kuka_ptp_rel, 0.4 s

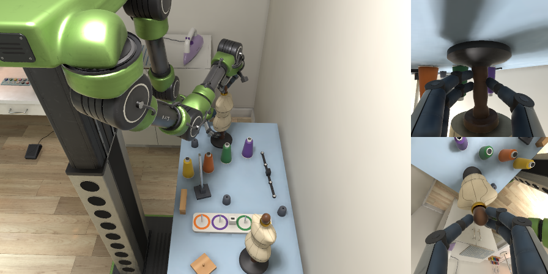R joints -64 35 72 0 -70 -155, 333 378 1118, -25 10 -96, -70 -70 10, 20, tips 0 -19 146, 12 19 148, -12 18 147. L joints 78 2 43 82 -75 114, 325 380 830, 59 -67 -45, 78 62 11, 19, tips 0 19 145, 12 -19 145, -12 -15 146. Torso joints 823. Base. Camera 281 -705 1977, -2 68 -74, 100 3 0

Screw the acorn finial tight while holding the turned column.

R: PTP_REL {A1 -2.73, A2 -1.92, A3 3.24, A4 -15.93, A5 -4.02, A6 25.60}
R: GRIP(1.8)
R: SET_thumb({thumb_x 0.0, thumb_y 17.7, thumb_z -8.1})
R: SET_index({index_x 0.0, index_y -14.7, index_z -6.0})
R: SET_middle({middle_x 0.0, middle_y -14.3, middle_z -5.7})
L: PTP_REL {A1 -0.01, A2 -0.06, A3 0.10, A4 0.00, A5 0.01, A6 0.03}
L: GRIP(3.8)
